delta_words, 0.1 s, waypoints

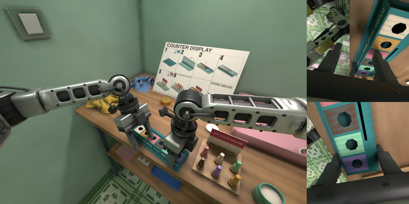R 79 386 228, -2 100 -3, 65 3 76, 64. L -34 360 267, 32 90 -30, 65 2 76, 59. Base. Camera 400, 0 58 81, 100 0 0

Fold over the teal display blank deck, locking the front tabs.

R left 1 down 1 near 1 tipaway 0 close 2 L down 16 tipnear 1 tipleft 1 open 1 B500500500
